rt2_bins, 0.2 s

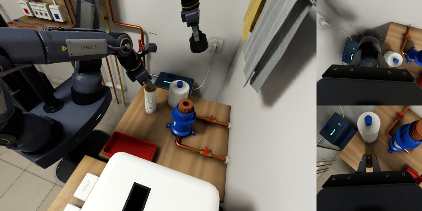R 398 201 167, 29 35 -89, 77 -64 0, 16. L 497 466 288, 32 19 -93, 28 -95 -10, 43. Camera 641 -250 615, -27 60 -75, 90 43 2

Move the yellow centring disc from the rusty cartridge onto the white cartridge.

0 128 128 128 128 128 128 178 128 128 128 128 128 128 186
